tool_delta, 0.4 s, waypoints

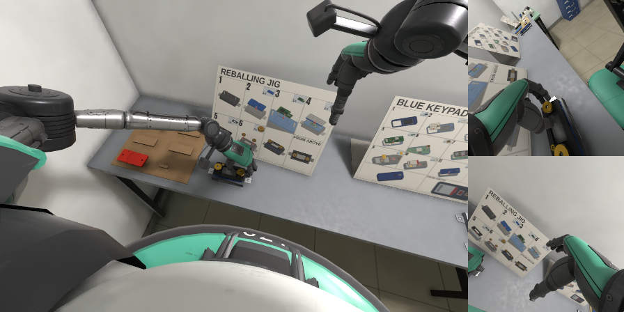R 203 274 310, 0 100 0, 25 0 97, 96, tips 15 -12 123, 21 106 124, 4 106 125, -13 107 122, -28 104 102. L 19 611 318, -2 100 0, -98 -2 22, 33, tips 15 -23 124, 24 -71 125, 6 -71 125, -10 -41 65, -22 -40 59. Base. Camera 665, 0 85 53, 100 0 0

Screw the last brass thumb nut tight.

R500500500 L502498500501500437499t500500500i500500500m500500500r500501500l500500500 B500500500
